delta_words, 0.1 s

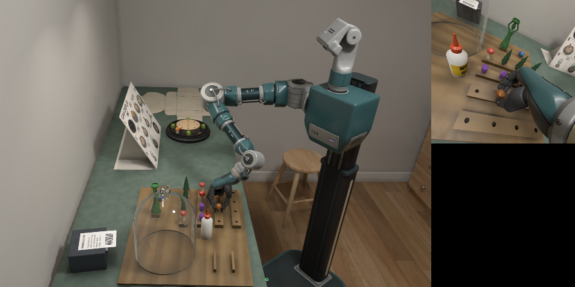R 65 913 1157, -4 98 -21, -98 0 18, 19, tips 15 29 125, 24 63 126, 7 63 126, -10 40 66, -22 39 59. Base. Camera 965, 3 49 87, 100 -6 0

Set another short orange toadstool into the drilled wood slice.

R right 0 close 16t501509497i500497499m499498498r500500497l501500497 B500500500
